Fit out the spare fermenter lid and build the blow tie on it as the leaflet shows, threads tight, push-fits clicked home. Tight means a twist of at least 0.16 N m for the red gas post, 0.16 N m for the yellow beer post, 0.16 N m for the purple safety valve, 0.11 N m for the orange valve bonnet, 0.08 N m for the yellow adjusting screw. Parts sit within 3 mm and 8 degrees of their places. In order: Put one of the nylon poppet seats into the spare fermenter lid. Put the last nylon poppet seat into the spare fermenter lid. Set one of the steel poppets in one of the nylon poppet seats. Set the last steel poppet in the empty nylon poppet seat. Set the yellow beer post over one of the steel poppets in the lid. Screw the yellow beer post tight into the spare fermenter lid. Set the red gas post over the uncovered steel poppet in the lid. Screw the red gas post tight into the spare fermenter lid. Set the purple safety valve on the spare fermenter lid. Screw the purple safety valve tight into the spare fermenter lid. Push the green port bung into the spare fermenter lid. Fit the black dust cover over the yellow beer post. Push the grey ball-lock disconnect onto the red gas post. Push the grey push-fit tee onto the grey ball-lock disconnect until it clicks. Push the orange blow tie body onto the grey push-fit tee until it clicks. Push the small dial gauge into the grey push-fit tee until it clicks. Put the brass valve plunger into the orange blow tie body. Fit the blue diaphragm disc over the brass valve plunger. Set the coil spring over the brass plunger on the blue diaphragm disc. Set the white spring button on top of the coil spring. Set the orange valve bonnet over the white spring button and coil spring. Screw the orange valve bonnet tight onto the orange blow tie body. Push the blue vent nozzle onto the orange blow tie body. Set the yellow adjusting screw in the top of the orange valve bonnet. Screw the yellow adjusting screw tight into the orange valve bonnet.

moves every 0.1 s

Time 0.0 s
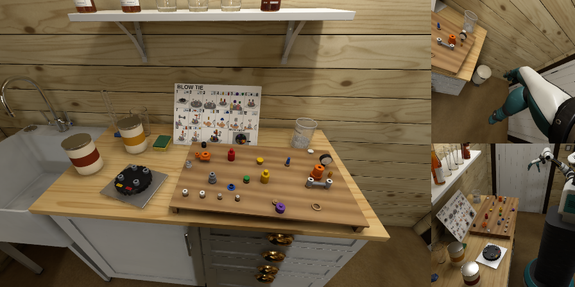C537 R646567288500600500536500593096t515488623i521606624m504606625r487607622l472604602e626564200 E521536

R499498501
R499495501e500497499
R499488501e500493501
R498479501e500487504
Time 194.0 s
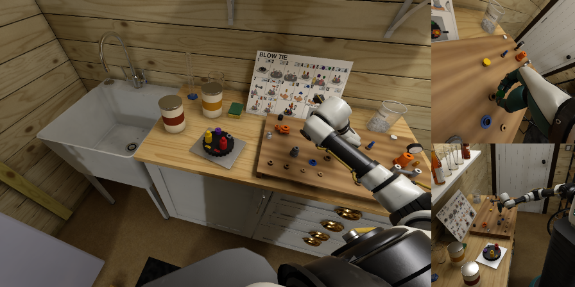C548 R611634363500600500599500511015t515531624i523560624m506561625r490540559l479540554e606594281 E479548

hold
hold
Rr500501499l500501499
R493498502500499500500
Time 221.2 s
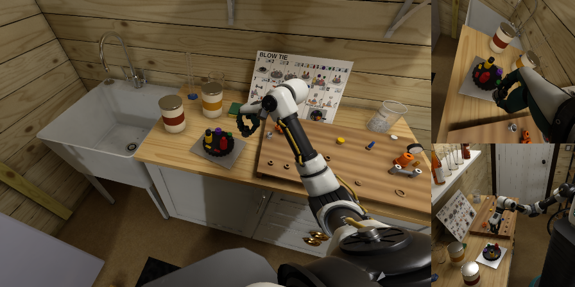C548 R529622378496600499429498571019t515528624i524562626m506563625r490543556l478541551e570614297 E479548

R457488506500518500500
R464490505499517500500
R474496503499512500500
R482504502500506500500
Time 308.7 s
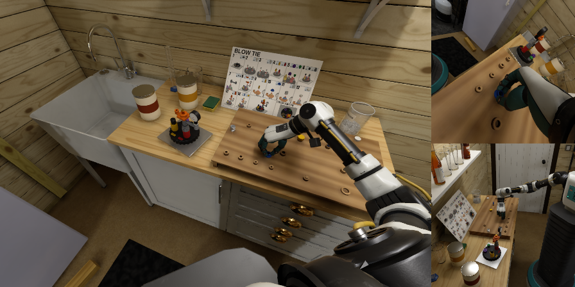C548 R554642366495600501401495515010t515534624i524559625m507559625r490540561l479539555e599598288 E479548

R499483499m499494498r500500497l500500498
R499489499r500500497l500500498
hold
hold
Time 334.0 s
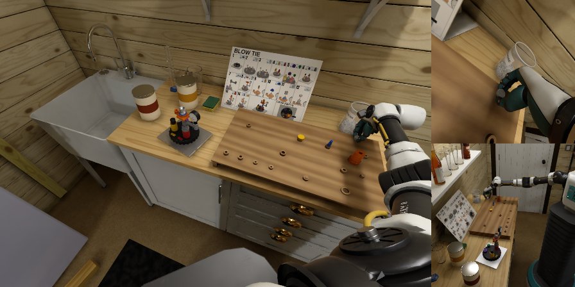C548 R652643388500600500532500595017t515531624i524563625m506563625r490540561l479539556e602585296 E479548

R498481497r500500497l500500498
R498483497r500500497l500500498
R498488497
Rr500501498l500501498
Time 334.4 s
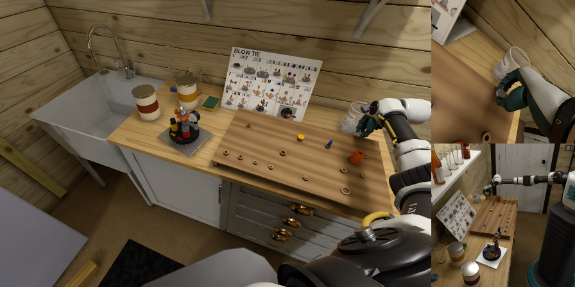C548 R652638388500600500532500595017t515531624i524563625m506563625r490540558l479539553e605583294 E479548

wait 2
Rr499501499l500501499
R496497498
R485494498501496500500
R472491499501492500500r500501499l500501499
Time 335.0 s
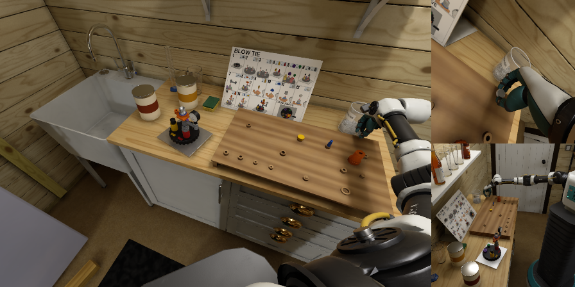C548 R650638388500600500530500595017t515531624i524563625m506563625r490542557l478541551e607582292 E479548

R459488499500489500500
R451487500500487500500
R445486500500485500500
R442485500500484500500
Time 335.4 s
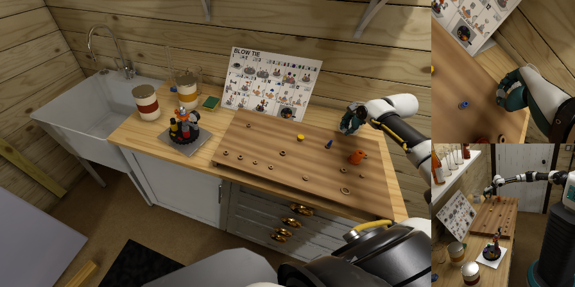C548 R632634389501600500512500599017t515531624i524563625m506563625r490542556l478542551e613575285 E479548

R441485501500483501500
R441485501500483501500
R442485501500483501500
R441484501501483501500
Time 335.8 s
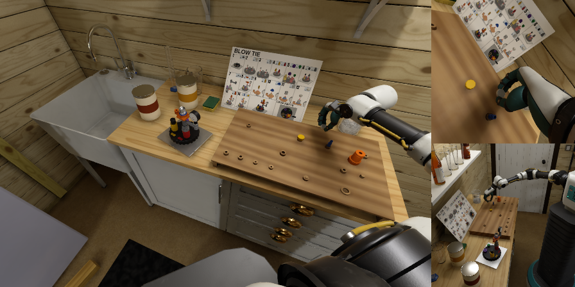C548 R608628389500600500488500599017t515531624i524563625m506563625r490542556l478542551e615571285 E479548

R441485501501483501500
R442485502500484500500
R442486502500484500500
R442486503500483500500
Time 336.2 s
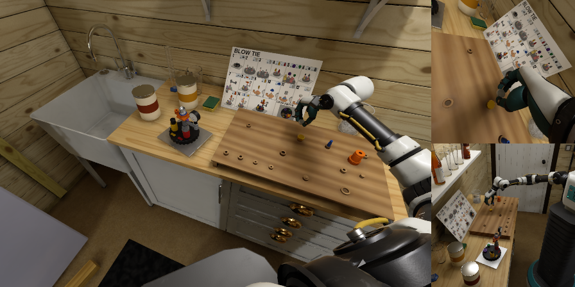C548 R584623390500600501466499594017t515531624i524563625m506563625r490542556l478542551e608585289 E479548

R442486502500483500500
R440486502500483501500
R442486502500484501500
R442486502500484500500
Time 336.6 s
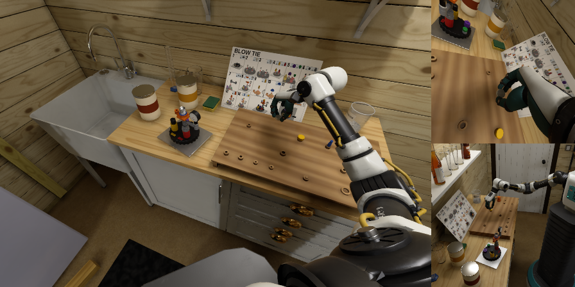C548 R560618391499600501444499583017t515531624i524563625m506563625r490542556l478542551e591598299 E479548

R443486502500484500500
R442485502500483500500
R443485502500483500500
R443485501501484500500
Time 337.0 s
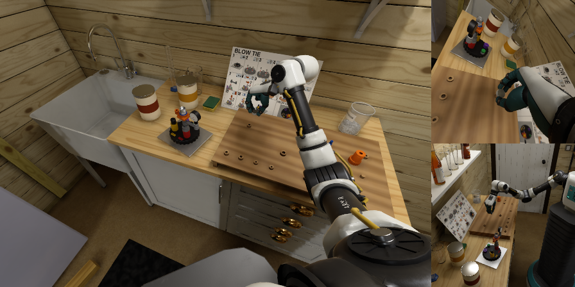C548 R537612393499600501426499567017t515531624i524563625m506563625r490542556l478542551e568604310 E479548

R442486501501484500500
R443486501500484500500
R443485501500483500500
R443485501501483500500
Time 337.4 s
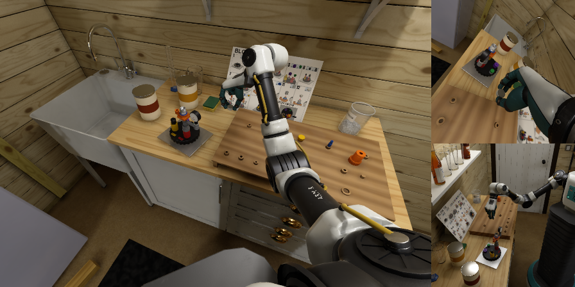C548 R514607394499600501412498548017t515531624i524563625m506563625r490542556l478542551e545601317 E479548

R443485501501484501500
R443485501500484501500
R442485501500484500500
R444486501501484500500
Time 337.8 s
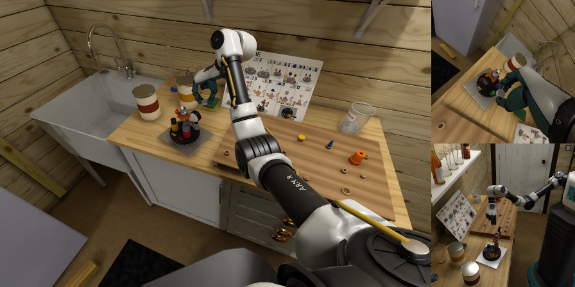C548 R490602395498600500403498526017t515531624i524563625m506563625r490542556l478542551e525590322 E479548

R450487501501484500500
R457489500501485500500
R469497500501491500500
R482506499
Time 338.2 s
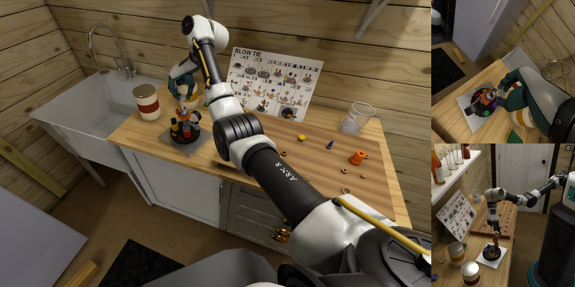C548 R473599396498600501400498507017t515531624i524563625m506563625r490542556l478542551e514577324 E479548

R492507499t500511497r500501500
hold
hold
hold
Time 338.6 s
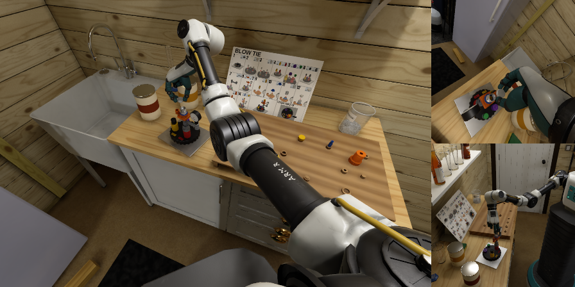C548 R471601396498600501400498507017t515531624i524563625m506563625r490543556l478542551e513577324 E479548

hold
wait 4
R501499499
hold
hold
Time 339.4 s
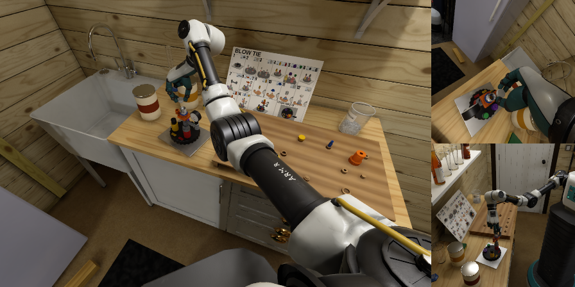C548 R471601396498600501400498507017t515531624i524563625m506563625r490543556l478542551e513577324 E479548

hold
R501502497
R502506496
R503509495
R502508496499499501500
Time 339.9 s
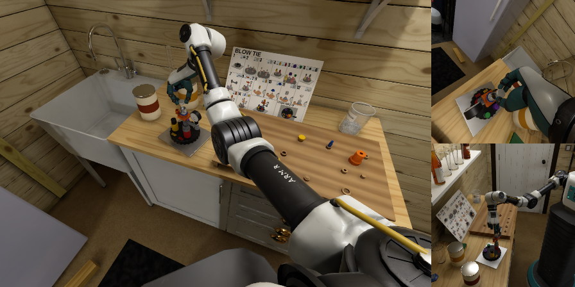C548 R472604395498600501400498507017t515531624i524563625m506563625r490543556l478542551e514580323 E479548

R501508497
R500508498500500500500
R499505498
R499501498
